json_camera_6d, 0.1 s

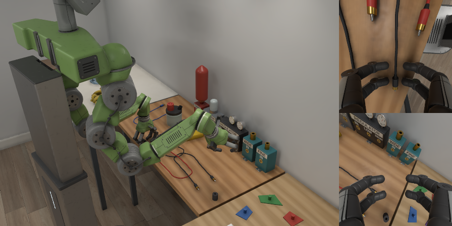R 251 148 1448, 53 47 70, 81 -4 -59, 40, tips 18 -28 131, 18 28 131, -18 28 131, -18 -28 131. L -125 162 1827, 4 86 51, -75 37 -56, 26, tips 18 21 131, 18 -21 131, -18 -21 131, -18 21 131. Base. Camera 1061, -5 -86 -51
{"right": {"position": [0.251, 0.148, 1.448], "rotation": [0.253, -0.881, 0.399, 0.807, -0.035, -0.590], "gripper": 0.040, "thumb": [0.018, -0.028, 0.131], "index": [0.018, 0.028, 0.131], "middle": [-0.018, 0.028, 0.131], "ring": [-0.018, -0.028, 0.131]}, "left": {"position": [-0.125, 0.162, 1.827], "rotation": [0.664, 0.353, -0.659, -0.746, 0.366, -0.556], "gripper": 0.026, "thumb": [0.018, 0.021, 0.131], "index": [0.018, -0.021, 0.131], "middle": [-0.018, -0.021, 0.131], "ring": [-0.018, 0.021, 0.131]}, "base": [0.000, 0.000, 0.000]}

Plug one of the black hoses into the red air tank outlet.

{"right": {"position": [0.251, 0.148, 1.448], "rotation": [0.253, -0.881, 0.399, 0.807, -0.035, -0.590], "gripper": 0.040, "thumb": [0.018, -0.028, 0.131], "index": [0.018, 0.028, 0.131], "middle": [-0.018, 0.028, 0.131], "ring": [-0.018, -0.028, 0.130]}, "left": {"position": [-0.124, 0.164, 1.828], "rotation": [0.664, 0.353, -0.658, -0.746, 0.369, -0.555], "gripper": 0.024, "thumb": [0.018, 0.021, 0.131], "index": [0.018, -0.020, 0.130], "middle": [-0.018, -0.020, 0.130], "ring": [-0.018, 0.020, 0.130]}, "base": [0.000, 0.000, 0.000]}
